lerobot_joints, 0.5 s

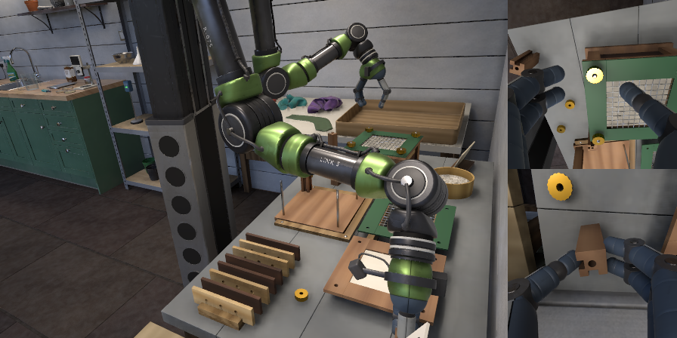R joints 29 11 77 -38 -74 -107, 469 -506 74, 0 0 -100, 10 100 0, 21, tips 0 -19 144, 12 19 146, -12 19 146. L joints 39 -5 118 37 -94 121, 404 400 205, 0 0 -100, 88 -47 0, 53, tips 0 36 145, 12 -35 147, -12 -35 147. Torso joints 816. Base. Camera 415 -953 565, -31 86 -40, 95 29 -10
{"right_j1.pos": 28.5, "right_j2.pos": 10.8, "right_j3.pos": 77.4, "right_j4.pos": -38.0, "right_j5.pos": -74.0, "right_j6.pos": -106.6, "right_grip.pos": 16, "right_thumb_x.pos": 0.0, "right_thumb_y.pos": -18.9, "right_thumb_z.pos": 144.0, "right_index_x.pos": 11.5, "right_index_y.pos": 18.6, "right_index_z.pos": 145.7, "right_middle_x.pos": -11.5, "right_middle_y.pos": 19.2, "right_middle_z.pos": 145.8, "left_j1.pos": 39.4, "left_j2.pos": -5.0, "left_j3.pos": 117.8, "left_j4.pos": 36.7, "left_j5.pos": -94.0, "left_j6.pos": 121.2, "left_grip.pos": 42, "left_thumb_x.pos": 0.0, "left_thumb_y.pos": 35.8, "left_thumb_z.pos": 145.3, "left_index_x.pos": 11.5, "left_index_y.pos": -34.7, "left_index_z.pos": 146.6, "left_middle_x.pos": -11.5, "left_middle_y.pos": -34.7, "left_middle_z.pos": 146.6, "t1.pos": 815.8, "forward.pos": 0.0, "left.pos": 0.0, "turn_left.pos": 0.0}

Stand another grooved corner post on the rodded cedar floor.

{"right_j1.pos": 27.6, "right_j2.pos": 7.5, "right_j3.pos": 88.7, "right_j4.pos": -36.6, "right_j5.pos": -79.3, "right_j6.pos": -112.9, "right_grip.pos": 3, "right_thumb_x.pos": 0.0, "right_thumb_y.pos": 5.5, "right_thumb_z.pos": 132.4, "right_index_x.pos": 11.5, "right_index_y.pos": -2.9, "right_index_z.pos": 137.5, "right_middle_x.pos": -11.5, "right_middle_y.pos": -2.6, "right_middle_z.pos": 137.6, "left_j1.pos": 39.4, "left_j2.pos": -5.1, "left_j3.pos": 117.8, "left_j4.pos": 36.7, "left_j5.pos": -94.0, "left_j6.pos": 121.2, "left_grip.pos": 43, "left_thumb_x.pos": 0.0, "left_thumb_y.pos": 35.8, "left_thumb_z.pos": 145.4, "left_index_x.pos": 11.5, "left_index_y.pos": -35.3, "left_index_z.pos": 146.8, "left_middle_x.pos": -11.5, "left_middle_y.pos": -35.3, "left_middle_z.pos": 146.8, "t1.pos": 815.8, "forward.pos": 0.0, "left.pos": 0.0, "turn_left.pos": 0.0}
